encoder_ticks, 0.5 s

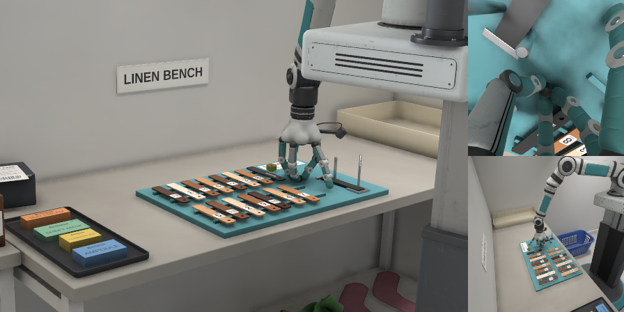R joints 37 72 85 0 23 -100, 495 -324 30, 0 0 -100, 45 89 0, 11, tips 0 -14 146, 93 -31 143, 8 10 147, -8 11 146, -102 -33 139. Torso joints 860. Camera -512 1264 596, 59 -77 -27, -79 -61 3
2466,2867,3015,2048,2312,913,11,0,-14,146,93,-31,143,8,10,147,-8,11,146,-102,-33,139,860

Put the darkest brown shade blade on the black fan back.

2466,2867,3015,2048,2312,913,15,0,-17,147,93,-31,143,9,12,147,-9,12,147,-102,-33,139,860
